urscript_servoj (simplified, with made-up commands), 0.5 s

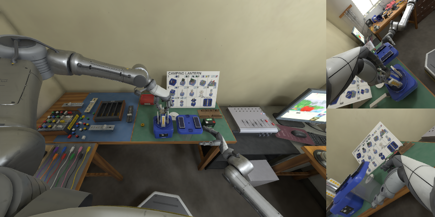R joints -8 40 -32 110 11 1 100, 519 -188 73, 29 94 -19, 95 -30 -1, 104, tips 9 -11 133, 25 111 135, 7 113 135, -11 113 132. L joints 89 59 -92 117 104 -36 -20, 566 73 227, 1 1 -100, -4 100 1, 19, tips 16 -33 134, 25 -68 136, 7 -68 135, -11 -43 71. Torso joints 783. Base. Head 8 46. Camera 134 10 681, 69 10 -72, 14 -99 0
right: servoj([-0.1429, 0.6916, -0.5563, 1.9119, 0.1999, 0.0129, 1.7483])
right: rq_move(0)
right: set_thumb([0.009, -0.011, 0.133])
right: set_index([0.025, 0.111, 0.135])
right: set_middle([0.007, 0.113, 0.135])
right: set_ring([-0.011, 0.113, 0.132])
left: servoj([1.5567, 1.0239, -1.6103, 2.0449, 1.8229, -0.6233, -0.3577])
left: rq_move(208)
left: set_thumb([0.016, -0.033, 0.134])
left: set_index([0.025, -0.068, 0.136])
left: set_middle([0.007, -0.068, 0.135])
left: set_ring([-0.011, -0.043, 0.071])
set_torso([0.783])
set_base([0.000, 0.000, 0.0000])
set_head([0.1382, 0.8015])

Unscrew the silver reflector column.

right: servoj([-0.1441, 0.6924, -0.5558, 1.9133, 0.1996, 0.0131, 1.7485])
right: rq_move(1)
right: set_index([0.025, 0.113, 0.135])
right: set_middle([0.007, 0.112, 0.135])
right: set_ring([-0.011, 0.113, 0.131])
left: servoj([1.4689, 0.7495, -1.3404, 1.6036, 2.2489, -1.4328, -1.5338])
left: set_thumb([0.015, -0.033, 0.134])
set_base([0.000, 0.000, 0.0001])
